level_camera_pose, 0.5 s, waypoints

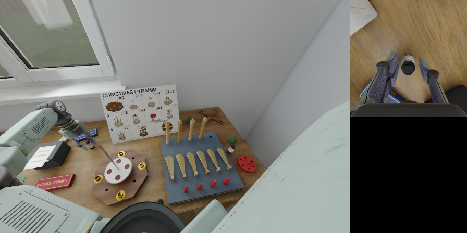R -482 561 371, 20 98 -8, -34 0 -94, 41. Base. Head -35 43. Camera 599, 0 68 73, 100 0 0
R379640343520598492466500406041 B500500500 E500500

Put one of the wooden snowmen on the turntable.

R379641343520598492466500406021
